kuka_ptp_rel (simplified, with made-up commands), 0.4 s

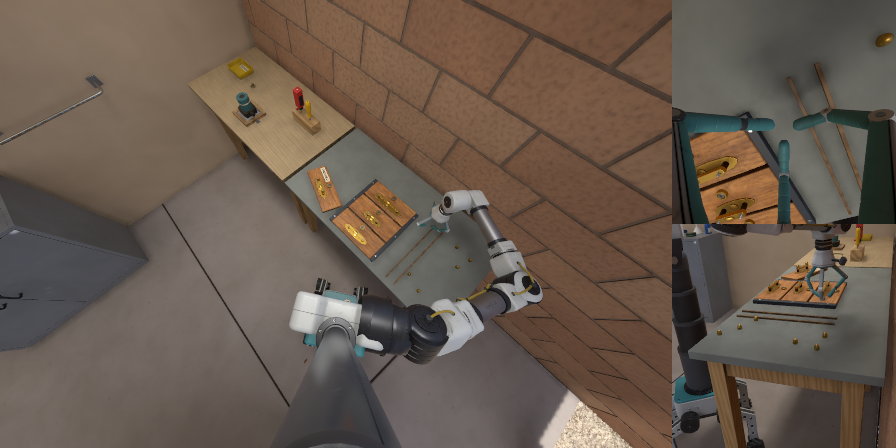R joints 55 61 -66 84 -105 80 22, 528 -362 47, 2 3 -100, -100 1 -2, 27, tips 0 -21 167, 17 10 167, -17 10 167. Torso joints 465. Base. Camera 33 1 1124, 35 8 -93, 21 -98 -1

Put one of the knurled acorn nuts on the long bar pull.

PTP_REL {A1 -4.74, A2 8.25, A3 0.11, A4 -3.33, A5 4.26, A6 -5.42, A7 -24.08}
GRIP(27.2)
